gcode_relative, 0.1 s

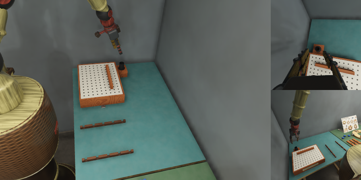R 523 499 1084, 29 26 -92, 30 -94 -17, 56. Base. Camera 432 -581 1743, 15 72 -68, 99 -14 8

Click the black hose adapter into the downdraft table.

G91 G1 X-1.1 Y-1.4 Z2.1
